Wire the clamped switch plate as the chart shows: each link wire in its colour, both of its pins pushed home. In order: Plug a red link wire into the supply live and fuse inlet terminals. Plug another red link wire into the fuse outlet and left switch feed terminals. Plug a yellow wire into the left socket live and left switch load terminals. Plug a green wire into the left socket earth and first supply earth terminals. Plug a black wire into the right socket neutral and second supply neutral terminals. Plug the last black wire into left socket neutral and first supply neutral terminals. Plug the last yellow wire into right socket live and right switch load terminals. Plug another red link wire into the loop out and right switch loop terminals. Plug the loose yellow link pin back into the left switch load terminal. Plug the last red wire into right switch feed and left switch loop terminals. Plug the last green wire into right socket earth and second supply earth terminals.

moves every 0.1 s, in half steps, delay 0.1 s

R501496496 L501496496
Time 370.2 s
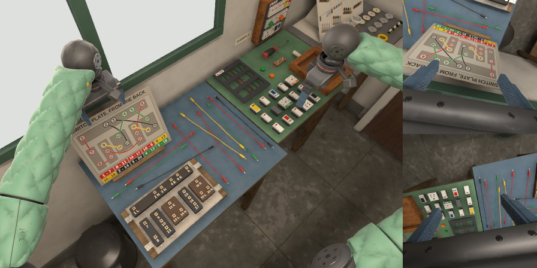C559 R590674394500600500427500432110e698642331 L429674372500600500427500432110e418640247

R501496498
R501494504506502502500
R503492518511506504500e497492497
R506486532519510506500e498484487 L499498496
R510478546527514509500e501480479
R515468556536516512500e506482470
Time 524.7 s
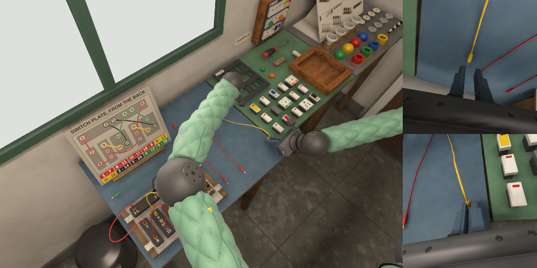C559 R572746393447571546566500575008e721675381 L513744431471594519445500416017e490652305

R499496498500500500500
hold
hold
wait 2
L499496496
L498496493
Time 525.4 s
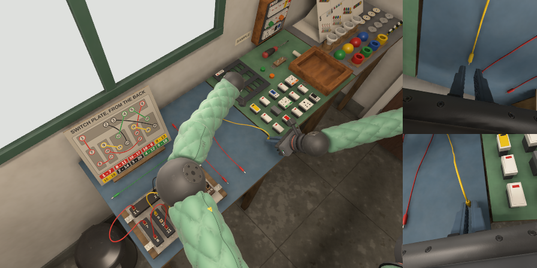C559 R572746393447571546566500575008e722675381 L513744431471594519445500416017e490652305

hold
hold
L501496498
hold
L501502498505500510500
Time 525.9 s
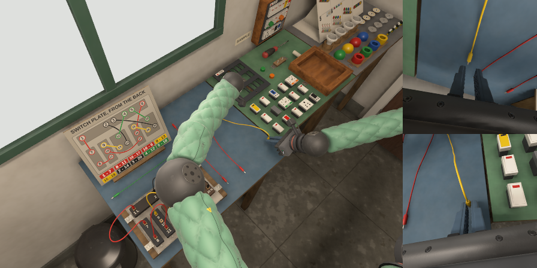C559 R572746393447571546566500575008e722675381 L513744431471594519445500416017e490651305

L498512499516500524500
L498522501524500537500e530514520
L495528503527500542500e521538519
R499498498 L498532501524500537500e513560519
L498526501519500527500e508562515
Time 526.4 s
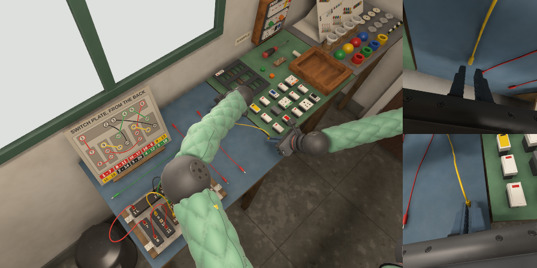C559 R572746393447571546566500575008e721675381 L512750432446577535445500416017e493653307

L498520499511500518500e505556510
L499510498
L501504496501500502500
hold
L501500496500500500483
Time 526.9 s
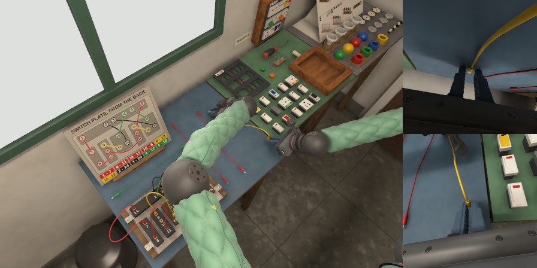C559 R572746393447571546566500575008e721675381 L512753432441570539445500416017e493659308

hold
hold
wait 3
L497492495
L497480495
R494490492501500498500 L495462488497496495500
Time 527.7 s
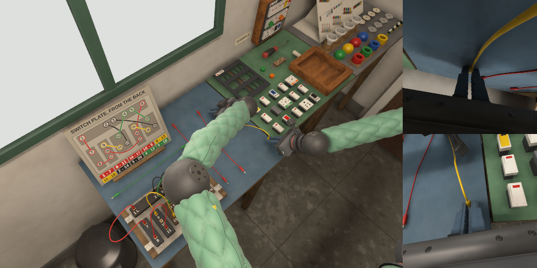C559 R572747393447571546566500575008e721675381 L512753432440570539445500416008e493658308

R485476481497500495500 L493446475497490491500
R471462466494498492500 L486434456492484485500
R459452456490498491500 L481424440489478480500
R449444449491498489500 L477418426487470475500
R441436440491498489500e409448543 L474412415486464471500
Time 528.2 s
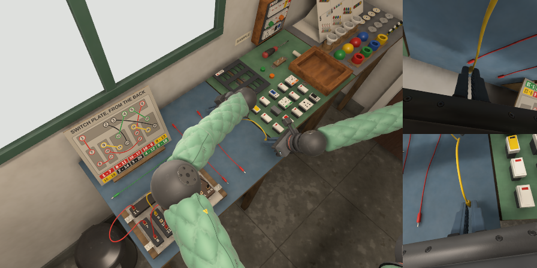C559 R565739386450576542565500576008e710669388 L509738423445579527456501410008e483648300

R437432433491498489500e399440542 L474410408488462465500
R433428425493498489500e392434540 L472410399489458461500
R430430420494500492500e384438536 L473416396492456458500
R426430415495500494500e374436530 L473418391493454454500
R423436411497500497500e372436523 L471426389498452451500
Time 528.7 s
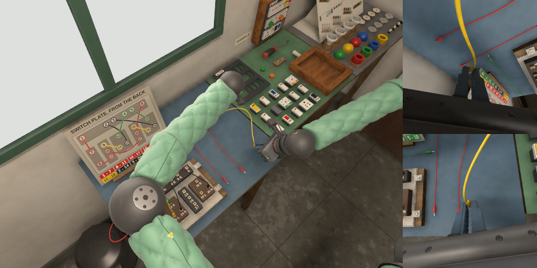C559 R548722369457582537564500576008e682652397 L503717399469595504490501400008e463640281

R421440411e366440515 L471432384501450450500
R422450413e369452510 L471444384505452451500
R421458415e365456503 L472450380509452450500
R420472419501500502500e365464498 L472466379515452452500
R422484428505500506500e370476494 L472482380518454453500
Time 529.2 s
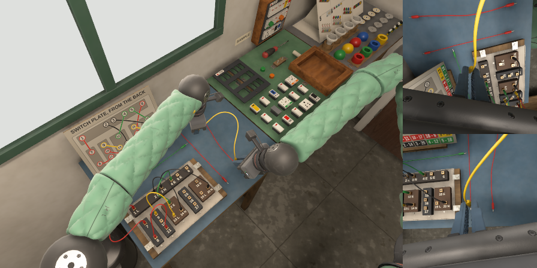C559 R528710347457583536564500577008e646637399 L495702370510599504533501406008e436645247

R427500438506502508500e381492493 L474504387520458456500
R434518450506502508500e389510493 L476526394523458459500
R440536465508500509500e401524495 L479548406524462463500
R451552477507500511500e414536495 L483568419525466468500
R462566486507502511500e429548501 L488588436523470472500
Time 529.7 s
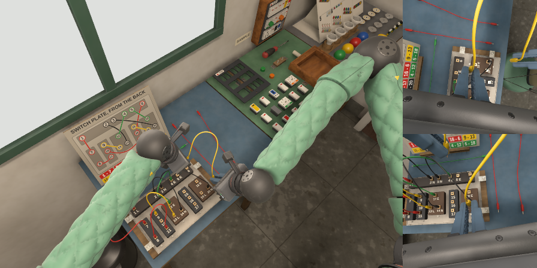C559 R510714334453578541565500576008e619637396 L488708343537587532565501424008e420663205

R474572496507502511500e444560504 L494596456524474476500
R483572501508500509500e456560506 L498596472520478481500
R491568503508500509500e463560503 L501590482517482486500
R495546503e476542503 L504562489511488491500
R500524500 L504530495
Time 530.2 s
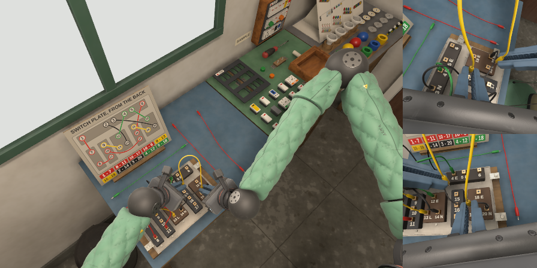C559 R503732333447571546566500575008e609650397 L487731334542572555579500439008e419680186

L504504499
hold
hold
hold
hold
R506496502 L503498503
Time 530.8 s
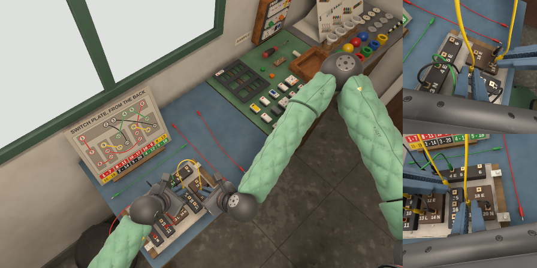C559 R503734333447571546566500575008e608650397 L487734334543571556580500440008e419680186

L505498504
hold
hold
hold
R502506501 L504506499
R502514501 L504512499
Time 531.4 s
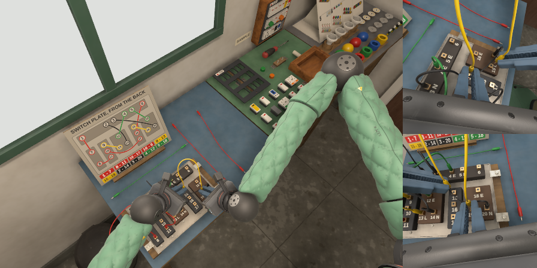C559 R504734333447571546566500575008e609651397 L487734334543571556580500440008e419680187

R502516501 L502516501
R502512499 L502512501
R502510499 L502510499
R502510499e496510501 L504508499
R504510501e496508499 L504508499
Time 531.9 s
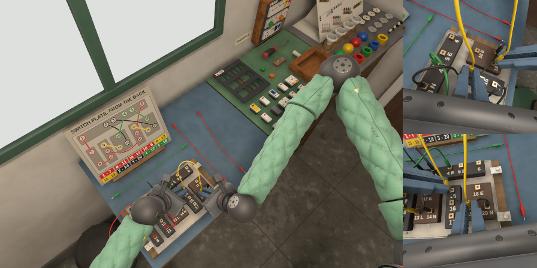C559 R503738333447571546566500575008e607654398 L487738334543571556580500440008e419682187

R504508501 L504508501e498506506
R502506501 L502506501e500504508
R502504499500500500500 L502504501500500500500e501504511
R502500499
hold
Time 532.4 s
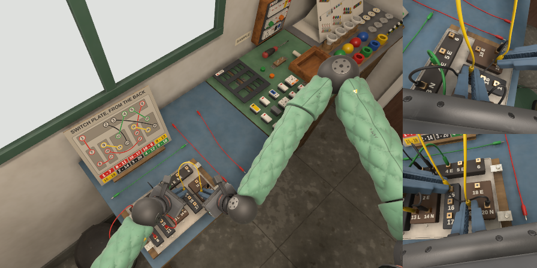C559 R504739333447570547566500575008e607654398 L487739334543571557580500440008e419682187

hold
hold
R502506501 L504508501
R502512501 L504514501
R502516501 L504516501
R502516501 L504518501
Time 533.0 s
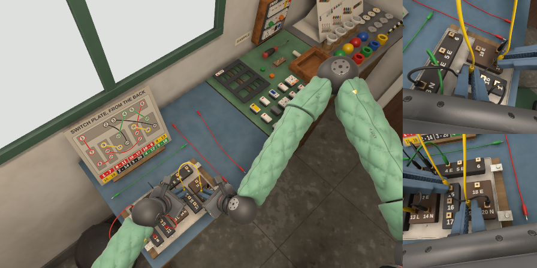C559 R504741333447570547566500575008e607655398 L487740334543570557580500440008e419683187

R502514501 L504518501
R500516500 L504516501
R499518502 L506518502
hold
R502518501
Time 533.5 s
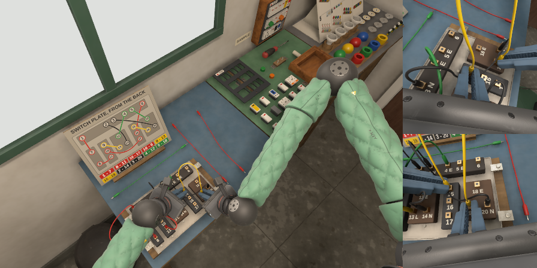C559 R504741333446569548566500575008e606656398 L487741334543569558580501440008e419684187

L504518501
R502516499 L502516499
R504514499 L502514499
R502508499 L502508499
R502502499 L504502499
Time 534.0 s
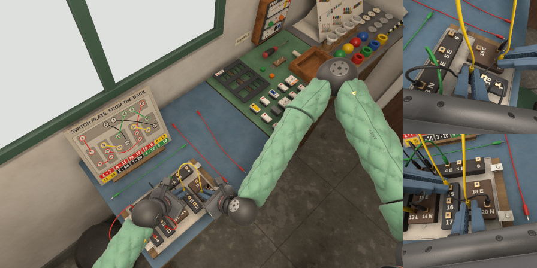C559 R504741333446569548566500575008e607656398 L487741334543569558580500440008e419684186

hold
R502500499
hold
hold
R502496499500500500500 L504496499500500500500
hold
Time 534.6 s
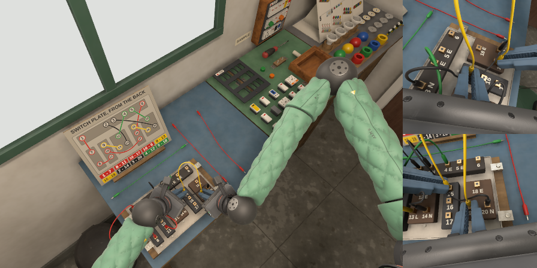C559 R503741333447570547566500575008e607656398 L487741334543570557580500440008e419684187

hold
hold
R502496499499500502510 L504496499500500500510
hold
hold
hold
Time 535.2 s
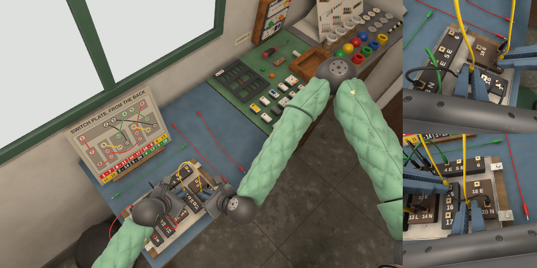C559 R503741333447570547566500575017e607656398 L487741334543570557580500440017e419683187

R505496497 L499496496
R511488493 L494488492
R519474487 L488474484499500502500
R528458477e509476499 L483458472
R539442468e510464495 L476442461
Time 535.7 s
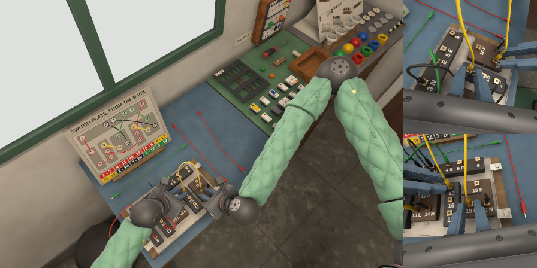C559 R506737332446570547566500575018e608653398 L485737332542571557580500440018e419682182

R545430462501500498500e514454496 L470428455
R538422470499496498500e526454496 L472422460498500501500
R519418493497486495500e558450503 L483422472493498504500
R503412518495472494500e596454508 L498424487487496509500
R501416538498456499500e636470514 L511428499481494513500
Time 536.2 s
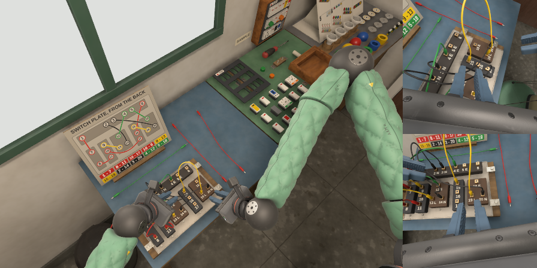C559 R513719326445572542561499579018e620639397 L479720323541573555580500441018e420673173

R508422550501444504500e665492515 L516424501476490518500
R512430558502434507500e681508511 L521412494470488522500
R515442555503434505500e661510501 L525408487465488525500
R513464554501442504500e624498490 L534452500467490519500
R504484562499450502500 L531480514472490515500
